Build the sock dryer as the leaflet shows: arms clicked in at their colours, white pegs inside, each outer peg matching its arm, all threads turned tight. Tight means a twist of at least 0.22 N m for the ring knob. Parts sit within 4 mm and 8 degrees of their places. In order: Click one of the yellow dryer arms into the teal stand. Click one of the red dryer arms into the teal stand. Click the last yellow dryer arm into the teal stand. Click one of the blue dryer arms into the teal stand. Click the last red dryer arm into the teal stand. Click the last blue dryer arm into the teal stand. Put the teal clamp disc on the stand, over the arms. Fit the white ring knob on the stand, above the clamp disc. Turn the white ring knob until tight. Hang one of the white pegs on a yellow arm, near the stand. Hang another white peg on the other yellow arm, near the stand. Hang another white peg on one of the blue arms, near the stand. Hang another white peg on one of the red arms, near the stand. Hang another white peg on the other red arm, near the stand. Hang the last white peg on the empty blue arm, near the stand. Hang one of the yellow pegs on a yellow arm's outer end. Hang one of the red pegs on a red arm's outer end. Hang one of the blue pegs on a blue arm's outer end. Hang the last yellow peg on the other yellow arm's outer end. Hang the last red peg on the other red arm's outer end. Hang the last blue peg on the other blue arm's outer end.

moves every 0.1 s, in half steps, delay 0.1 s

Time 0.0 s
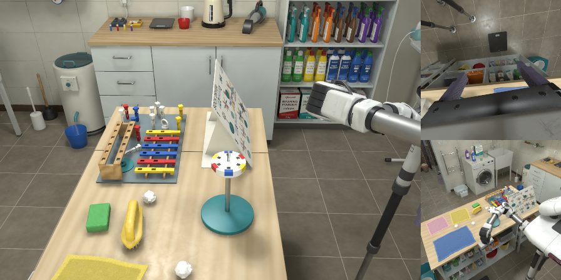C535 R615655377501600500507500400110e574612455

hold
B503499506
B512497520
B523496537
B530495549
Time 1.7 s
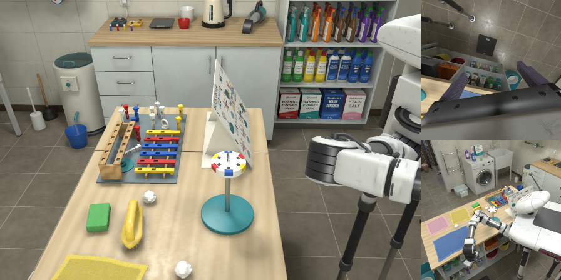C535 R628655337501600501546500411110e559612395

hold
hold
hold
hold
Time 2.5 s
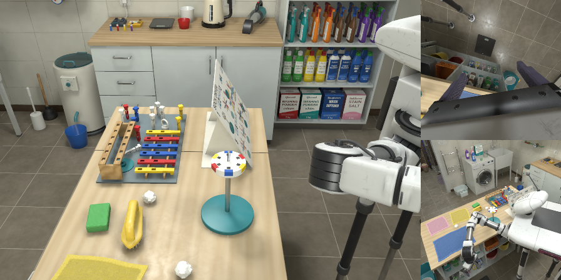C535 R630655335501600500548500412110e559612389

R473500507500512500460
R445502514500522500500
R418504519500532500460
R400506521500538500460
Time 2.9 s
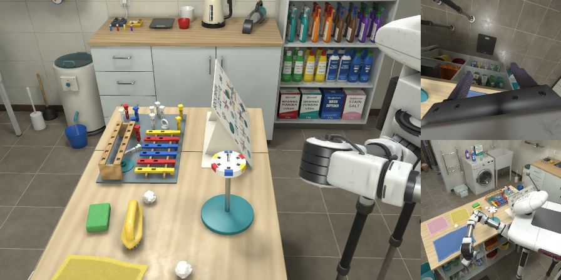C535 R621655337501600500537500407077e556612394

R392506524500542500462
R390506524500544500500
R388506524500544500500
R388508524500544502500
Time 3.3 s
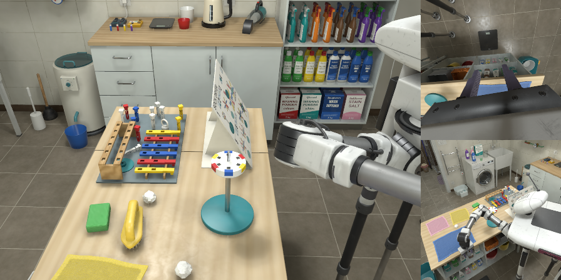C535 R598656342501600500506500400041e547614412

R388508524500544502500
R388506524500542500500
R390506526500542500500
R390506528502544502500
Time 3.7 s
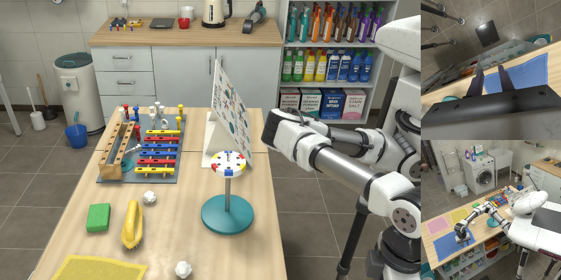C535 R573658347501600499473500404032e542616429

R391506530500546502500
R393508536500546500500
R394508542500546500500
R396506547500548502500
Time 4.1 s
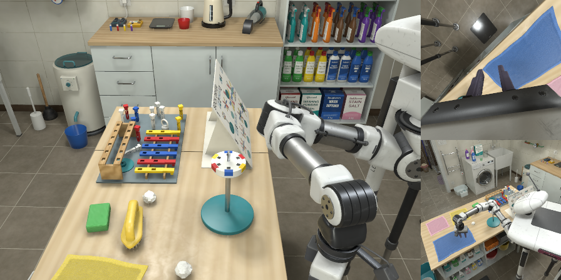C535 R550659354501600500442501419032e541617441

R401506553500550502500
R406506560500550500500
R409508568500550500500
R414508576500550502500
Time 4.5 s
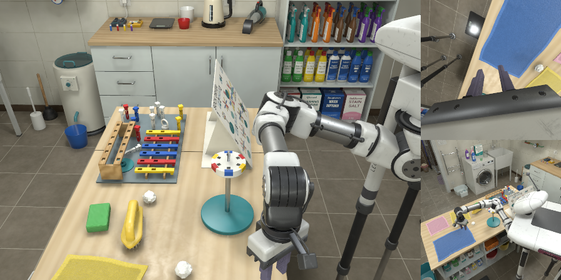C535 R528661366501600499416501446032e542618453

R420506581500550502500
R427506586500550500500
R431508590500552500500
R440508595500550502500
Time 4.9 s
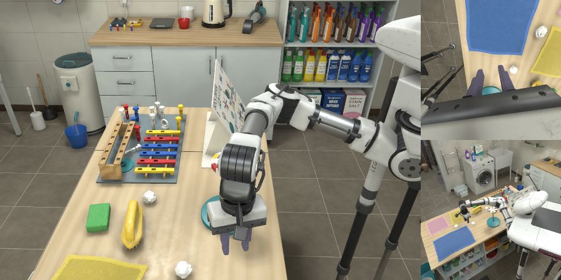C535 R511662384501600499402501481032e545619465

R446506598502548502500
R451504604502548500500
R457506605500548500500
R463506607500546500500
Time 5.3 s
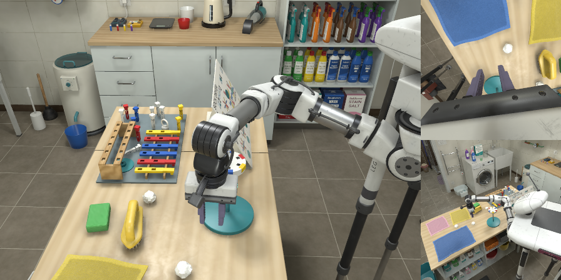C535 R499664406500600500402500518032e550619478

R468506610500544500500
R472504612500544500500
R474506609500544500500
R476506609502542500500
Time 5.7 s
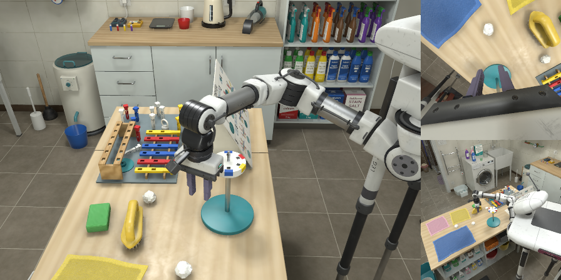C535 R492665430500600499414501550032e557619490

R476506611502542500500
R474504611500544502500
R474504609500544502500
R474506609502544500500
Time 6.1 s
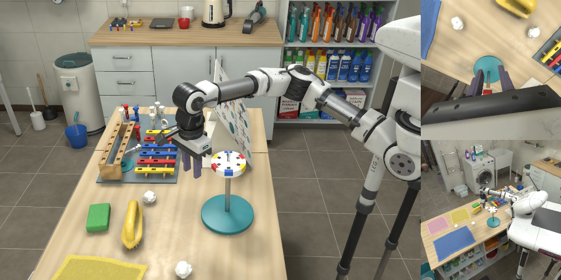C535 R487666454500600499435500576032e564620498

R474506611502544500500
R474506611500542500500
R476506611500542500500
R476506609500544500500
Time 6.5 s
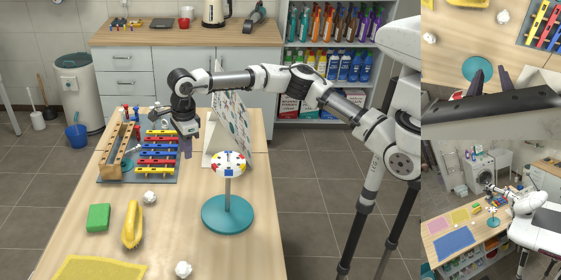C535 R481667478500600500462500593032e567621502

R473504607500544500500
R475504601502540500500
R477504589502534502500
R485504564502524502500
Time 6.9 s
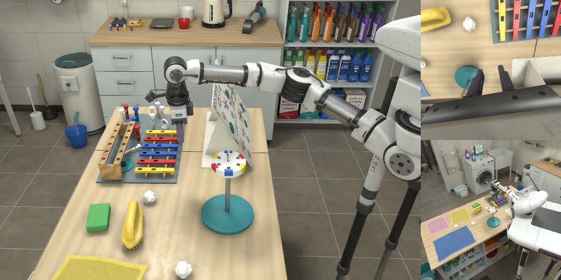C535 R475669501501600499493501600032e565622501

R490504539502516502500
R494502517
hold
R500500500500500500500
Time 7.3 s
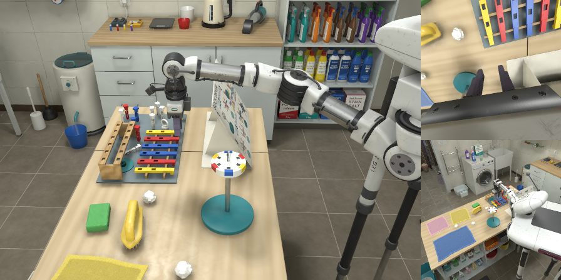C535 R474669508500600500503500600032e563623498

R500500500
hold
B500499501
B500494510
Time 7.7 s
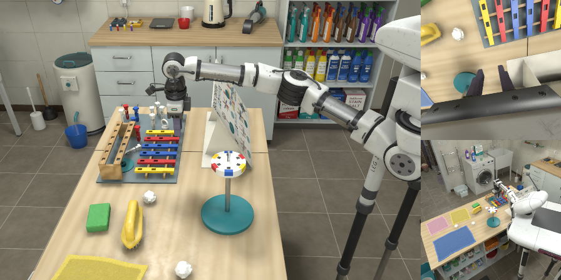C535 R474669508500600500503500600032e563624498

B502486527
B503477544
B504471553
B504471553
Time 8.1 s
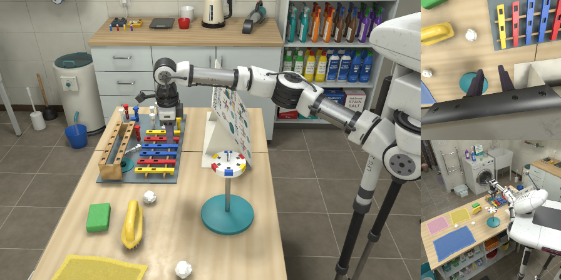C535 R466669494500600500494500600032e558624494

B504475544
B502484529
hold
hold
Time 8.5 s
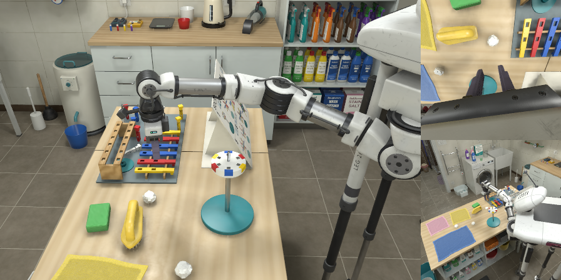C535 R459670477500600500482500598032e548623486

hold
hold
hold
hold
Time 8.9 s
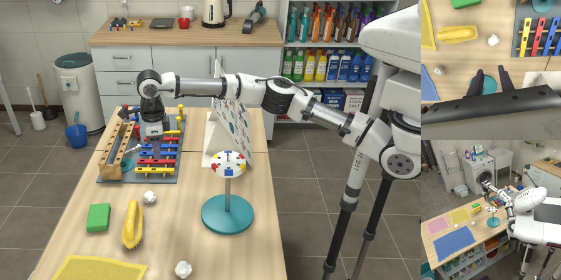C535 R459669478500600500483500599032e549623486

hold
R501508508500502500500
R502518520500504500500
R504536542500506500500
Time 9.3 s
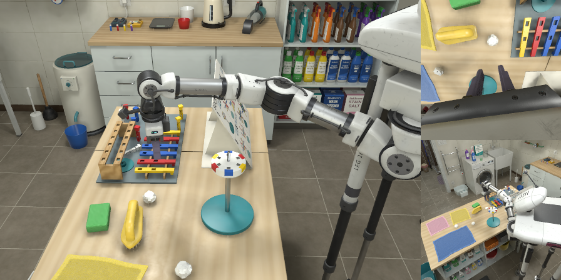C535 R459670479500600500484500599032e549624486

R508554559500508500500
R510568571500512500500
R508574578500514500500
R509574582500514500500
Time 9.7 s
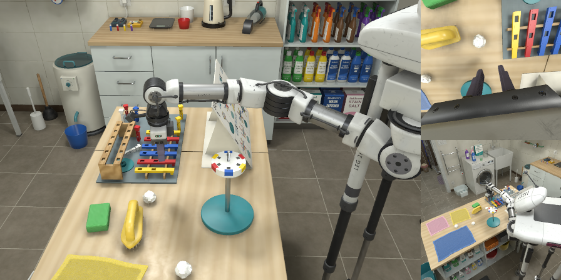C535 R461683492500600500491500600032e551629492

R511574581500512500500
R510572571500510500500
R506564560500510500500
R504550538
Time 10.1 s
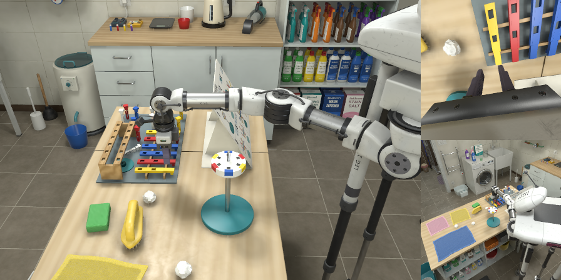C535 R463698508500600499500501600032e552638495

R501534514
R500516502
hold
R500500500
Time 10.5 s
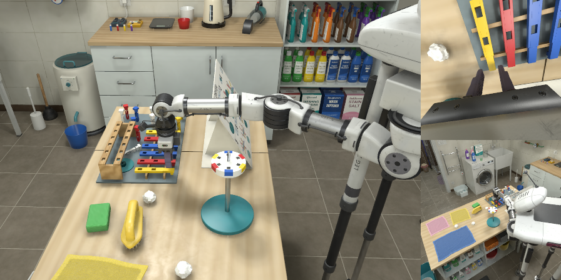C535 R463705511500600500502500600032e552642495

hold
R500502500
R500510502500502500500
R500518502
R498526502
R498532502
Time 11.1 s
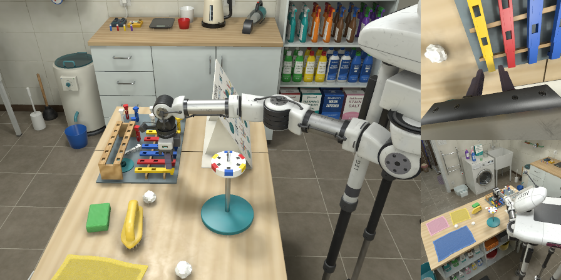C535 R463707512500600500502500600032e552643495

R500530500
R500522500
R500510500
R500504500
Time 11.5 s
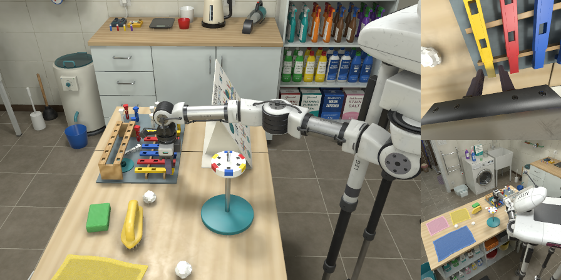C535 R463713512500600500502500600032e551646494

hold
R500500500500502500468
hold
hold
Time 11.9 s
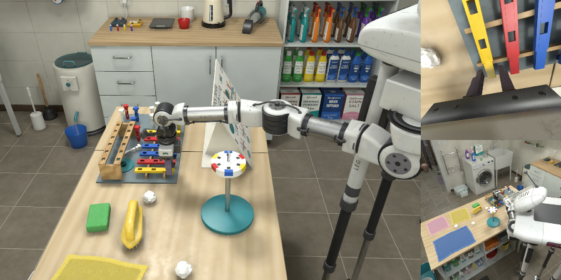C535 R463713512500600500503500600032e551646494

hold
hold
hold
R500498500
R500488500
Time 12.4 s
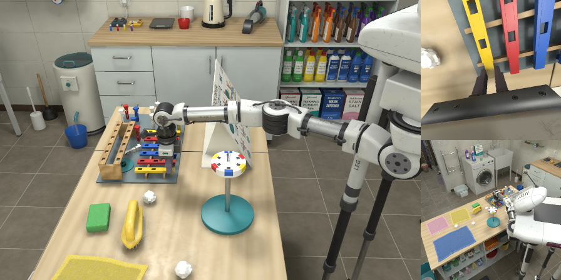C535 R463713512500600500503500600017e551646494

R500472498
R502450486
R507438467
R513450436500498500500
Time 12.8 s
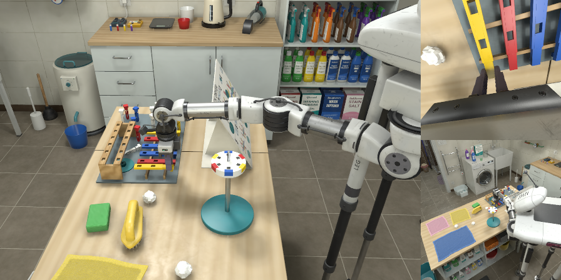C535 R463707511500600500503500600017e552643495

R516468408
R519478393
R520480391
R520478391
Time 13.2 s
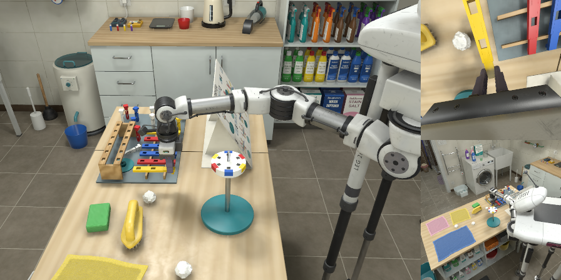C535 R467699493500600500502500600017e557637501

R521478393500498500500
R520478391
R518478391
R518480391
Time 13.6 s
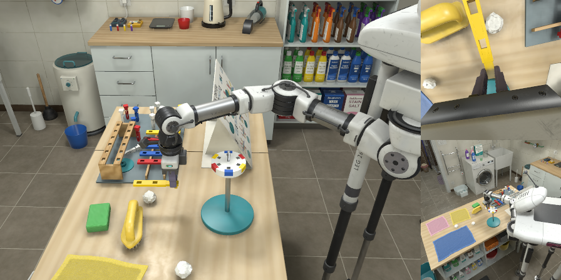C535 R471694470500600501502499600017e557633500

R521480393
R521478393
R521478393498498500500
R520478391
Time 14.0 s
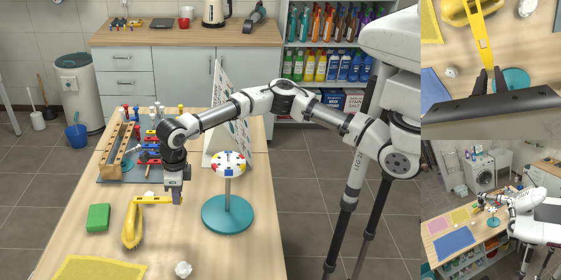C535 R476689446500600501502499600017e553629494

R518478391
R518478391500498500500
R521478393
R525478395
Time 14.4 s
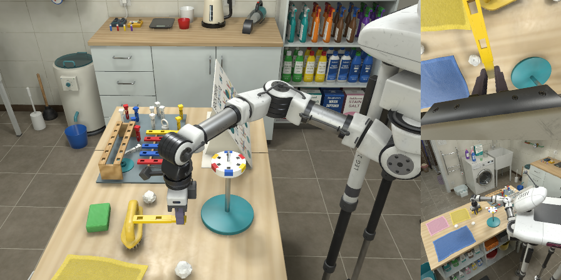C535 R480685423500600500500500600017e547626484

R529478396
R535476396
R539476397500498500500
R544476401e484492443
